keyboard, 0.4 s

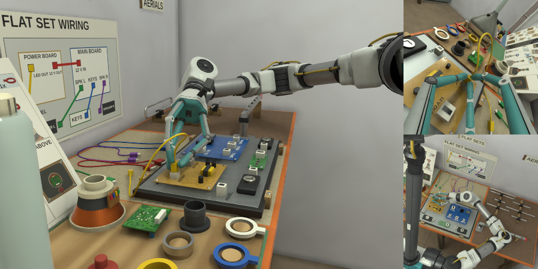R -54 239 607, -17 50 -85, -98 -11 14, 10, tips 0 -14 202, 7 3 201, -11 5 202. Base. Camera 1042, 0 29 96, 100 -1 0

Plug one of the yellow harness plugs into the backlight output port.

> z3 thumb 0 -19 -1 index -3 2 -3 middle -2 0 0
